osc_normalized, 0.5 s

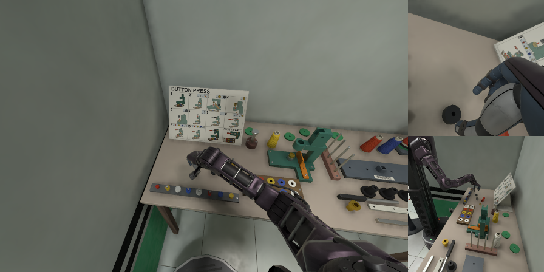R 510 -21 66, 0 0 -100, 87 50 0, 27, tips 13 12 104, 13 66 106, 5 37 62, -8 33 55, -18 32 50. Base. Camera 129 -13 700, 66 -9 -75, -14 -99 0

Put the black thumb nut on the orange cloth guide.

[-0.005, 0.002, -0.046, 0.002, 0.003, 0.005, 0.34, 0.000, 0.000, 0.000, 0.000, 0.000, 0.000, 0.000, 0.000, 0.000, 0.000, 0.000, 0.000, 0.000, 0.000, 0.000, 0.000, 0.000, 0.000]
